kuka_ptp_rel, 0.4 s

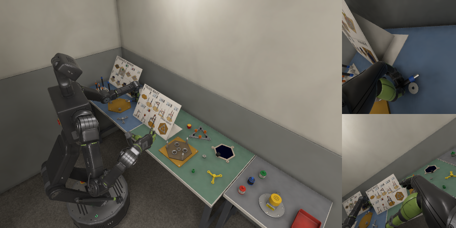R joints -14 39 73 122 -66 91 -132, 277 -381 376, 23 92 -31, 97 -25 0, 96, tips 15 -12 123, 21 106 124, 4 106 125, -13 107 122, -28 104 102. L joints 48 12 -5 47 -15 -85 66, 610 374 17, -8 -12 -99, -33 -93 14, 12, tips 15 -34 125, 24 -61 126, 6 -60 126, -10 -40 66, -21 -39 60. Torso joints 440. Base. Camera -64 -1099 1141, 46 63 -63, 82 -57 4

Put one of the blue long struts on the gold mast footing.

L: PTP_REL {A1 -0.02, A2 0.00, A3 0.00, A4 0.05, A5 -0.01, A6 -0.03, A7 0.00}
L: GRIP(0.0)
L: SET_thumb({thumb_x 1.4, thumb_y -5.5, thumb_z -2.2})
L: SET_index({index_x -0.6, index_y 1.6, index_z -1.1})
L: SET_middle({middle_x 0.1, middle_y 0.9, middle_z -1.4})
L: SET_ring({ring_x 0.0, ring_y -1.0, ring_z -2.0})
L: SET_little({little_x -1.0, little_y -1.1, little_z -2.0})
